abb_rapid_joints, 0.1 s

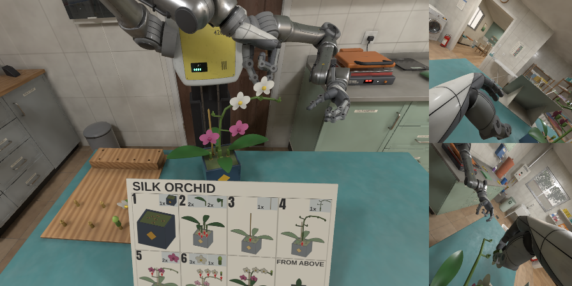R joints 126 44 -111 104 -32 24 133, 502 119 357, 22 8 -97, -6 100 7, 0, tips 17 39 134, 18 62 135, 7 49 68, -11 47 60. L joints -44 71 12 141 55 -1 86, 423 353 200, 34 -90 -26, -93 -36 0, 61, tips 12 -12 134, 25 -90 135, 6 -89 135, -11 -44 71. Torso joints 775. Base. Camera 1025 -40 593, -78 4 -63, 8 100 -5
T_ROB_R: MoveAbsJ [126.4,44.5,-110.8,103.7,-31.8,24.2,132.8], vmax, fine, tool0;
T_ROB_R: g_MoveTo 0.5;
T_ROB_R: Set_thumb [16.6,38.5,134.3];
T_ROB_R: Set_index [17.7,61.8,135.0];
T_ROB_R: Set_middle [7.1,48.7,68.1];
T_ROB_R: Set_ring [-10.8,47.1,59.9];
T_ROB_L: MoveAbsJ [-43.9,70.8,12.2,140.5,54.9,-1.3,85.9], vmax, fine, tool0;
T_ROB_L: g_MoveTo 61.2;
T_ROB_L: Set_thumb [12.3,-12.1,133.8];
T_ROB_L: Set_index [25.3,-89.8,135.1];
T_ROB_L: Set_middle [6.4,-89.2,134.8];
T_ROB_L: Set_ring [-10.6,-43.6,71.0];
Set_torso [775.2];
Set_base [0.0,0.0,0.0];

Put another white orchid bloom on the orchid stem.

T_ROB_R: MoveAbsJ [126.9,43.9,-111.3,103.5,-32.0,24.2,133.0], vmax, fine, tool0;
T_ROB_R: g_MoveTo 0.4;
T_ROB_R: Set_thumb [18.1,53.1,129.2];
T_ROB_R: Set_index [19.6,48.9,130.3];
T_ROB_R: Set_middle [7.1,48.7,67.9];
T_ROB_R: Set_ring [-10.8,47.2,59.9];
T_ROB_L: g_MoveTo 61.3;
T_ROB_L: Set_thumb [12.6,-11.8,133.8];
T_ROB_L: Set_index [25.3,-89.9,135.1];
T_ROB_L: Set_middle [6.4,-89.4,134.8];
T_ROB_L: Set_ring [-10.6,-43.6,71.1];
Set_base [0.0,-0.1,0.0];
